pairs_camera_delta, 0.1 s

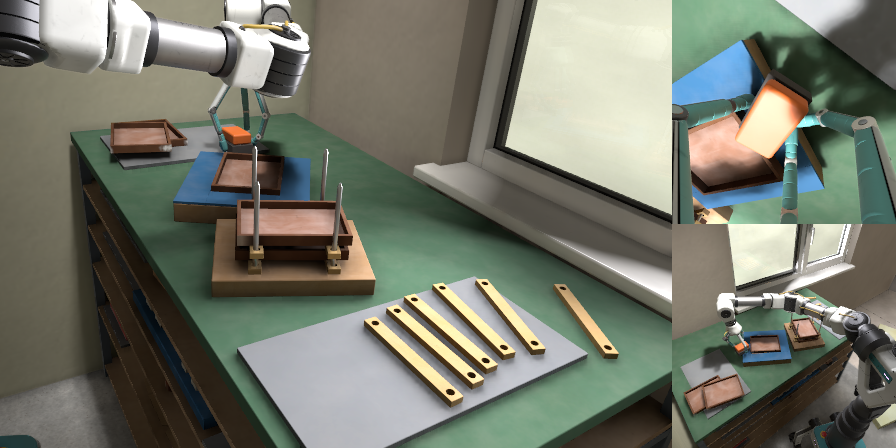R -211 -177 1298, -4 96 28, 81 -13 57, 35, tips 0 -44 199, 5 13 194, -4 13 194. Base. Camera 1290, 8 -89 -44

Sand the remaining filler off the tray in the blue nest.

position x=+10 y=+0 z=+5 rotation rx=-0.1 ry=+0.0 rz=+0.2 grip=-15 thumb thumb_x=+0 thumb_y=+36 thumb_z=-8 index index_x=-9 index_y=-22 index_z=-7 middle middle_x=+6 middle_y=-23 middle_z=-7 | base forward=+0 left=+0 turn_left=+0.0
